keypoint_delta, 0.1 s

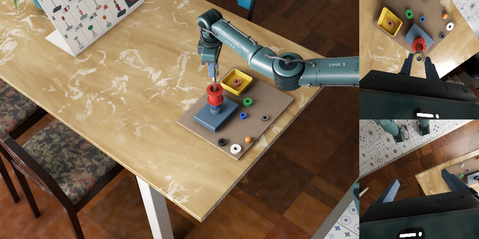R 507 1209 1312, 0 100 0, -79 0 -61, 110. L -13 1327 1271, 0 100 0, -25 0 -97, 31. Camera 1573, -7 78 63, 100 9 0

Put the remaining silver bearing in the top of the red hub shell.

L501516501506500530491500470
